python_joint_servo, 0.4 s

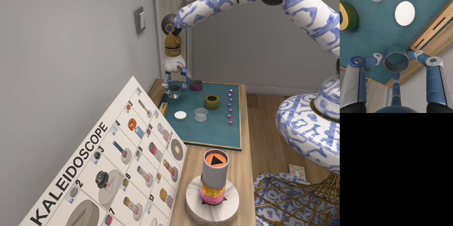R joints -12 47 10 69 -8 64 -6, 611 179 900, 1 0 -100, 88 48 1, 53, tips 0 -34 146, 30 17 146, -31 18 146. Torso joints 499. Base. Camera 158 806 1364, 49 -63 -61, -81 -58 -5
arm.servo_j([-0.216, 0.827, 0.174, 1.207, -0.142, 1.112, -0.106])
arm.gripper.move(0.053)
arm.move_thumb(0.000, -0.034, 0.146)
arm.move_index(0.030, 0.017, 0.146)
arm.move_middle(-0.031, 0.018, 0.146)
torso.move(0.499)
base.move(0.000, 0.000, 0.000)

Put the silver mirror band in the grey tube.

arm.servo_j([-0.350, 0.661, 0.193, 1.368, -0.130, 1.123, 0.056])
arm.gripper.move(0.038)
arm.move_thumb(0.000, -0.022, 0.143)
arm.move_index(0.015, 0.009, 0.141)
arm.move_middle(-0.015, 0.009, 0.141)
